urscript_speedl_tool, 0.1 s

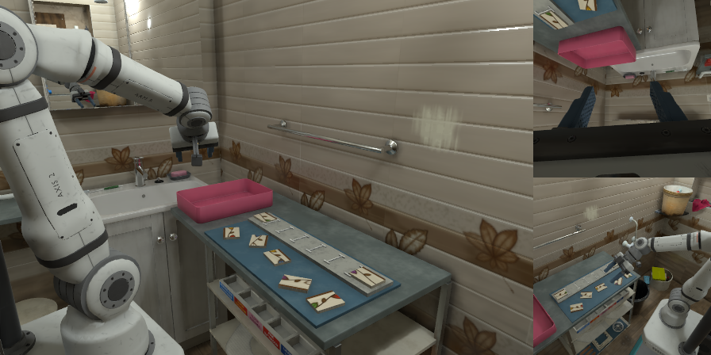R -194 218 955, -17 63 76, -96 8 -27, 68. Camera 560, 0 28 96, 100 1 0

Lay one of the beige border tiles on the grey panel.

speedl(in_tool([0.108, -0.122, 0.173, 0.13, 0.34, 0.18]), a=5)
rq_move(97)
